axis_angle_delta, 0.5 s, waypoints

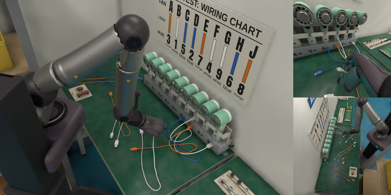R 293 -343 56, 45 0 -89, 1 -100 0, 2, tips 18 34 106, 19 57 108, 7 45 62, -10 42 56, -22 42 51. Base. Camera -459 -472 901, 73 17 -66, 24 -97 1

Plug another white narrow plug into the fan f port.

position: 4.2 -3.2 2.0; rotation: -0.02 -0.07 -1.00 37.3; gripper: 0.0; thumb: 0.2 1.7 -1.0; index: 0.4 -1.7 -1.1; middle: 0.0 0.0 0.0; ring: 0.0 0.0 0.0; little: 0.1 0.0 0.0
base: 0.0 0.0 0.0
